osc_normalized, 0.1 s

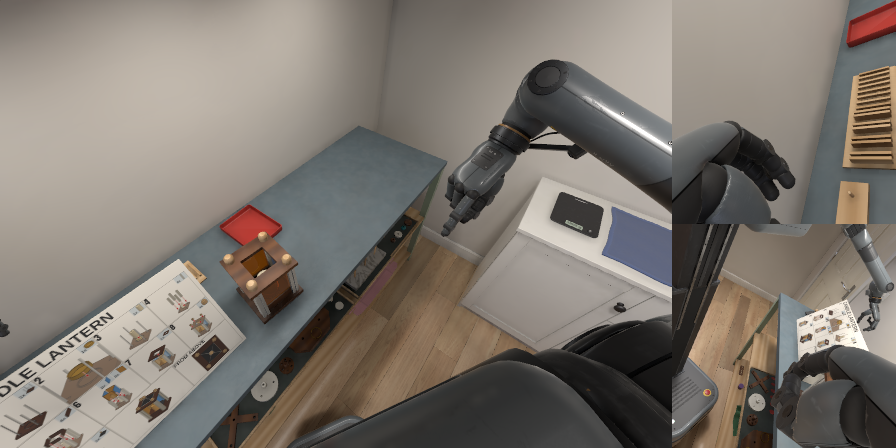R 373 -393 407, -3 -2 -100, -17 99 -1, 0, tips 35 77 94, 30 110 121, 6 40 65, -13 37 60. L 542 597 208, -1 -1 -100, -95 31 0, 40, tips 17 -19 124, 26 -75 125, 6 -75 125, -13 -40 67. Base. Camera 123 -27 801, 61 -23 -76, -35 -94 0

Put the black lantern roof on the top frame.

[0.000, 0.000, 0.000, 0.000, 0.000, 0.000, 1.00, 0.000, 0.000, 0.000, 0.000, 0.000, 0.000, 0.000, 0.000, 0.000, 0.000, 0.000, 0.000, -0.129, 0.088, -0.084, 0.000, 0.000, 0.000, 0.16, 0.000, 0.000, 0.000, 0.000, 0.000, 0.000, 0.000, 0.000, 0.000, 0.000, 0.000, 0.000, 0.000, 0.000, 0.000]
